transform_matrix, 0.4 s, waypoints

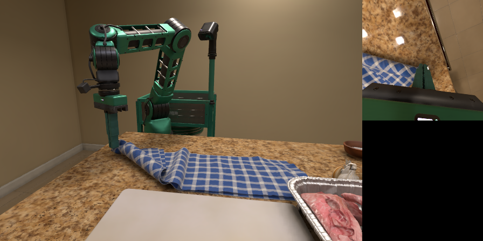R 804 -35 951, 0 1 -100, -52 -86 0, 3. Camera 1426 323 1207, -95 -20 -25, -20 98 0
matrix: 0.855 -0.518 -0.003 0.804 -0.518 -0.855 0.005 -0.035 -0.005 -0.003 -1.000 0.951; gripper: 0.003

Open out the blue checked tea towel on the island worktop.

matrix: 0.864 -0.504 0.000 0.805 -0.504 -0.864 0.001 -0.044 0.000 -0.001 -1.000 0.942; gripper: 0.000
